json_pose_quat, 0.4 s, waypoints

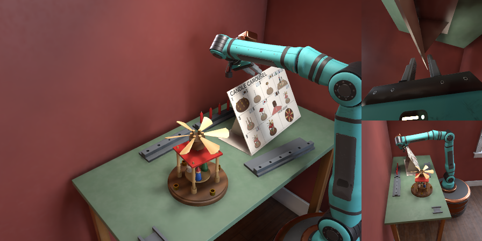R 632 -151 277, -35 -68 -65, 87 4 -50, 30. Camera -178 1022 961, 63 -55 -56, -68 -74 -4
{"arm": {"position": [0.632, -0.151, 0.277], "rotation": [0.078, 0.559, 0.716, -0.410], "gripper": 0.030}}

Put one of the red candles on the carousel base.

{"arm": {"position": [0.666, -0.054, 0.329], "rotation": [0.011, 0.314, 0.864, -0.393]}}
